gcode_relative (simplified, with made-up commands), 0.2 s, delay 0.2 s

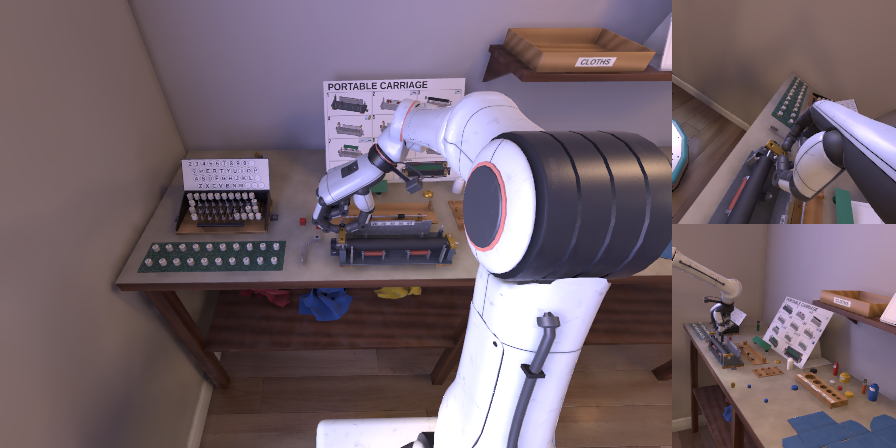R 547 129 77, -1 0 -100, -2 100 0, 0, tips 24 51 155, 26 81 156, 9 65 89, -14 61 79, -31 60 72. Base. Camera 23 155 628, 71 -2 -71, -2 -100 0

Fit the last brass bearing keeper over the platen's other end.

G91 G1 X-1.0 Y0.1 Z-0.1 A0.0 B0.0 C0.0 S0.0
